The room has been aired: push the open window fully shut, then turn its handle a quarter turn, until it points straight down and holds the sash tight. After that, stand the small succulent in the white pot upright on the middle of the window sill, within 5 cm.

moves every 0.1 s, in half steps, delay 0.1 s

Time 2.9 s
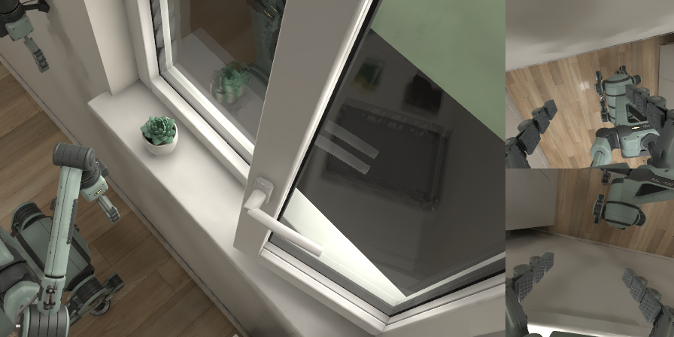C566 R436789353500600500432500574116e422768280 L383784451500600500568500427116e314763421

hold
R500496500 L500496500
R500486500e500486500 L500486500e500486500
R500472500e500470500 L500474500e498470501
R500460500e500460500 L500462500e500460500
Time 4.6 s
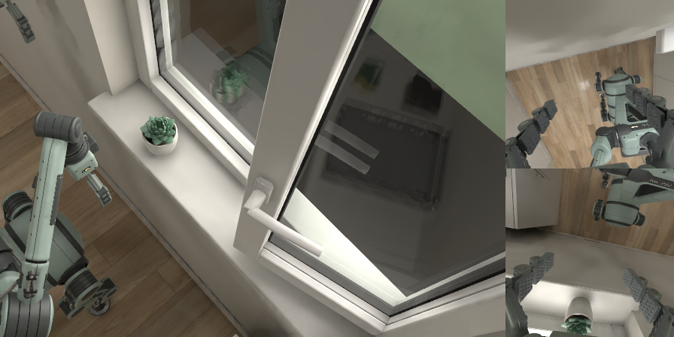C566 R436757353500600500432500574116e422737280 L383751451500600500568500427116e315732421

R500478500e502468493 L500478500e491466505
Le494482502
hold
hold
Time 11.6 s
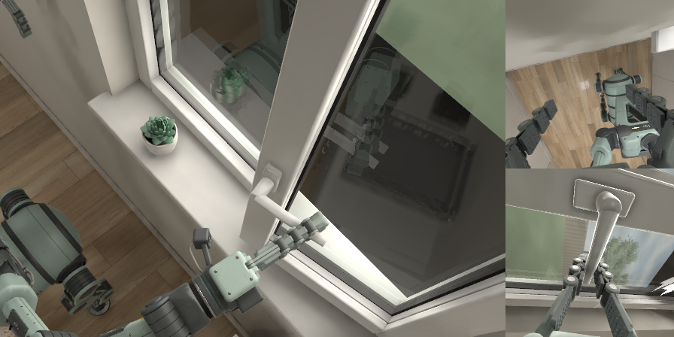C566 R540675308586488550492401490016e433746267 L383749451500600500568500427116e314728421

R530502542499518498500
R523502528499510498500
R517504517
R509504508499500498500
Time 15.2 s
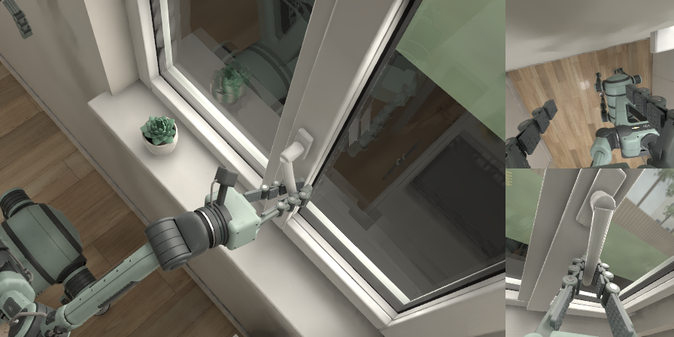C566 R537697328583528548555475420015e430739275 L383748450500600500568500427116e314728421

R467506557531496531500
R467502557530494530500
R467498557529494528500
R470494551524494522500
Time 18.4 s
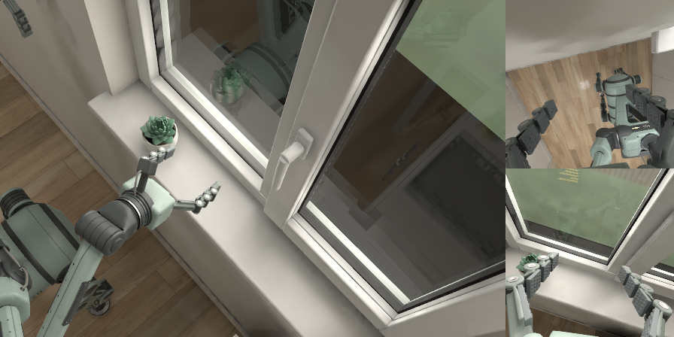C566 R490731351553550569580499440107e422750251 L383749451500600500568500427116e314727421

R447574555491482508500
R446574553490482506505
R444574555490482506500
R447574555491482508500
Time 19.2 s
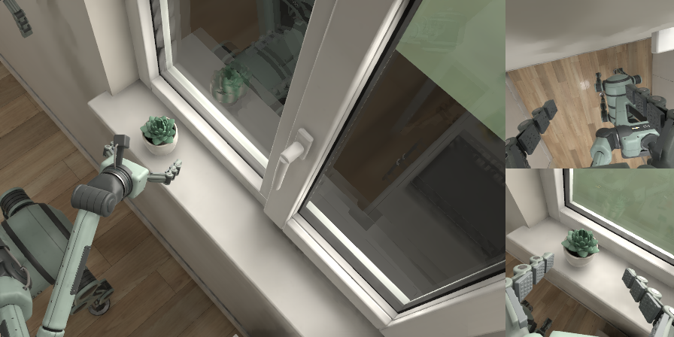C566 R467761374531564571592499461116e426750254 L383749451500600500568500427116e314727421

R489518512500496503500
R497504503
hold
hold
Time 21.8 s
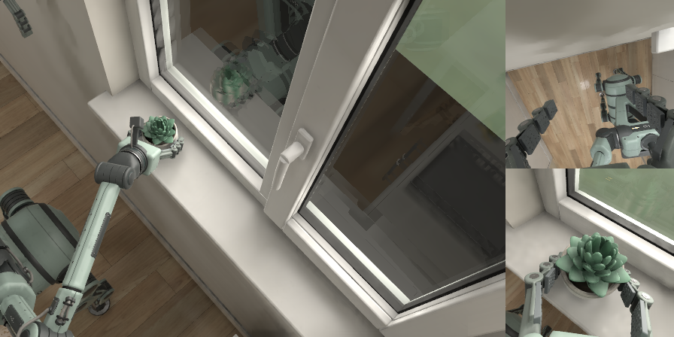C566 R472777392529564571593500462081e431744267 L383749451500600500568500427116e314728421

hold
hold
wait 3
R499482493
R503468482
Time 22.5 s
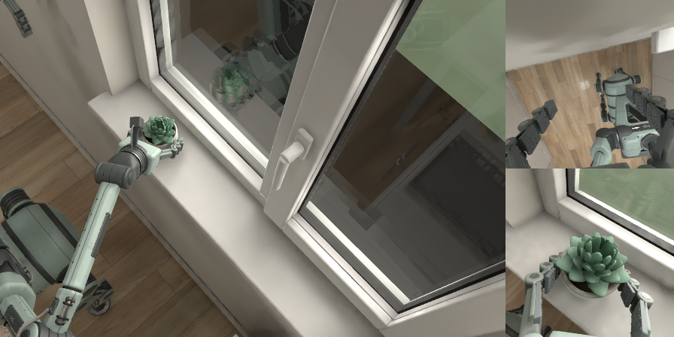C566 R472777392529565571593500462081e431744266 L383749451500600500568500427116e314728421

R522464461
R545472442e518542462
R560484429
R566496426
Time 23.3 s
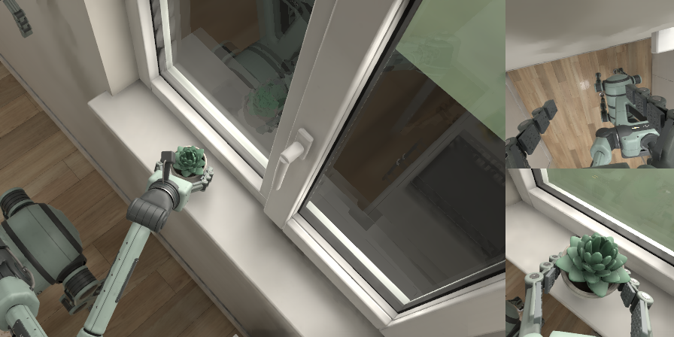C566 R493771366528564571593501463081e437763252 L383749451500600500568500427116e314728421

R569500427
R569498427
R569498427
R566502429
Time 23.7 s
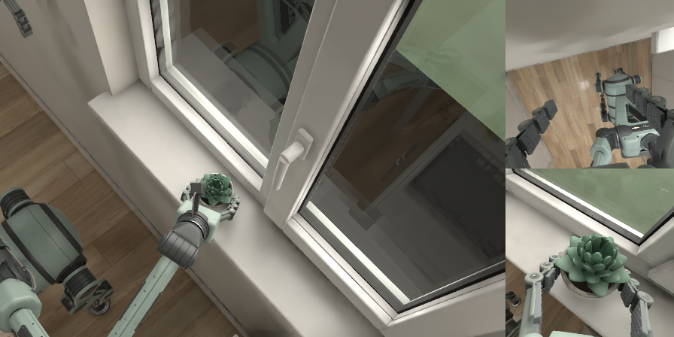C566 R508771349528564571593501463081e440770249 L383749451500600500568500427116e314728421

R552516444
R538530461
R519530479
R505520493
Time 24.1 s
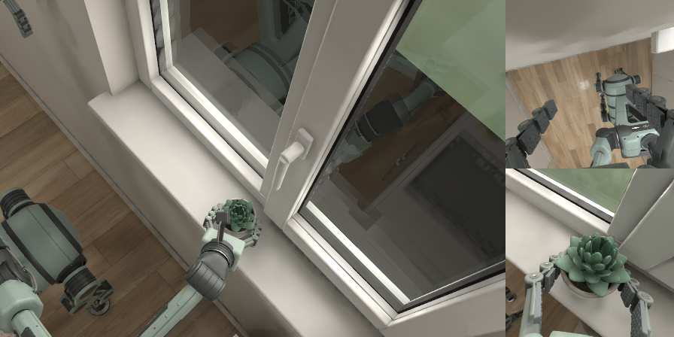C566 R519776338529564571593501462081e442776248 L383749451500600500568500427116e314728421

R498508501
hold
hold
hold
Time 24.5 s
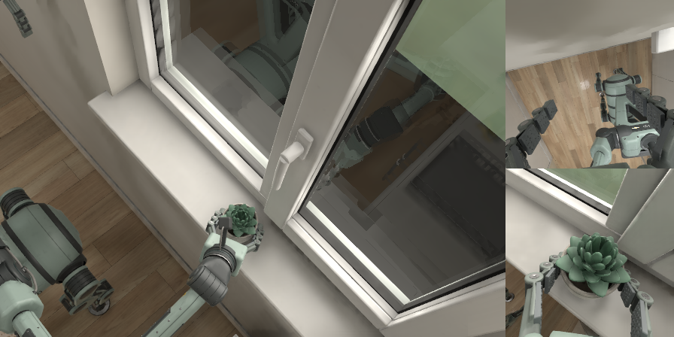C566 R519778338529564571593500462081e442777247 L383749451500600500568500427116e314728421

R500502500500500500535
hold
hold
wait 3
R500500500
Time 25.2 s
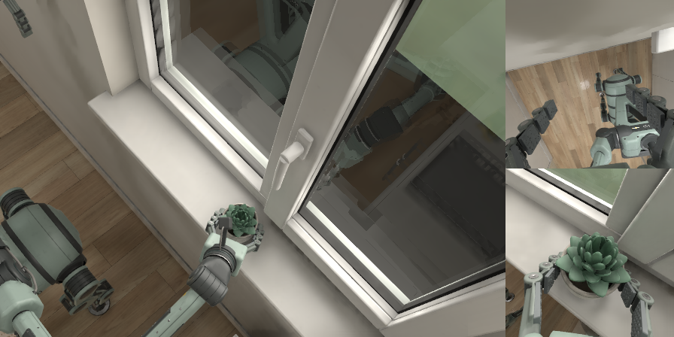C566 R519778338529564571593500462090e442777247 L383749451500600500568500427116e314728421

hold
hold
hold
R498494494
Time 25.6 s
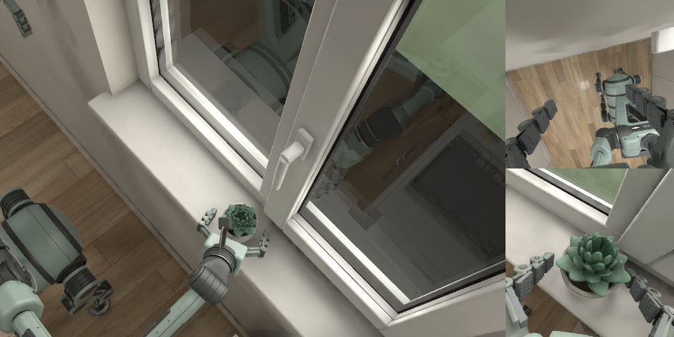C566 R519778338529564571593500462116e442777247 L383749451500600500568500427116e314728421

R494486484
R487474469
R481460456
R478450445
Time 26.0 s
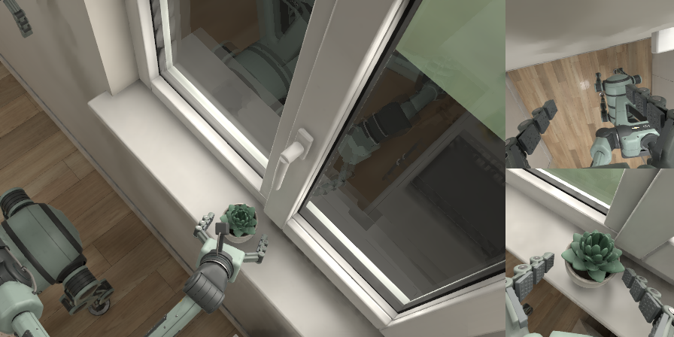C566 R516772332529564571593500462116e440778245 L383749451500600500568500427116e314728421

R476444440e489498491
R474446441
R478450445
R483458454
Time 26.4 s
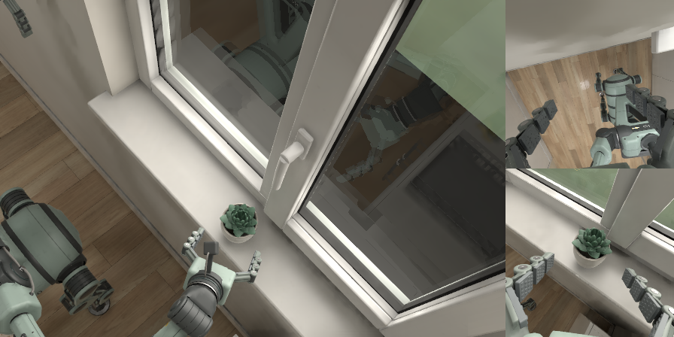C566 R511760319529564571593500462116e438777243 L383749451500600500568500427116e314727421

R486470467
R493482482
R498494494
hold
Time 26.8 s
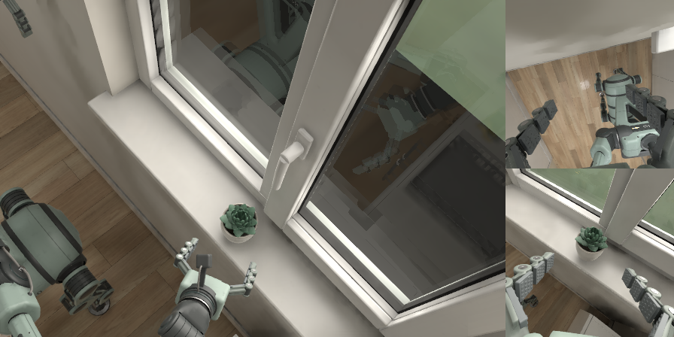C566 R509756314529564571593500462116e436775243 L383749451500600500568500427116e314727421

hold
hold
hold
hold
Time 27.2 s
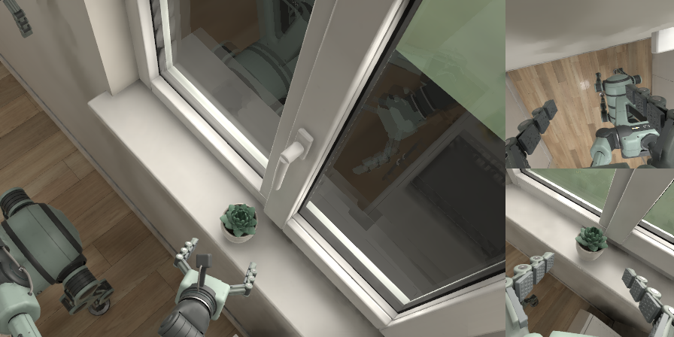C566 R509756314529564571593500462116e436775243 L383749451500600500568500427116e314727421

hold
hold
hold
hold
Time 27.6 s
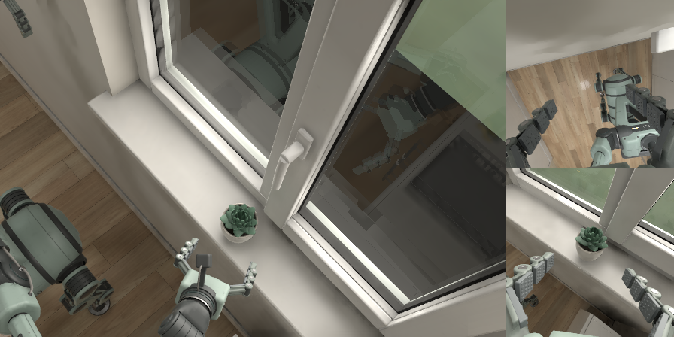C566 R509756314529564571593500462116e436775243 L383749451500600500568500427116e314727421

done
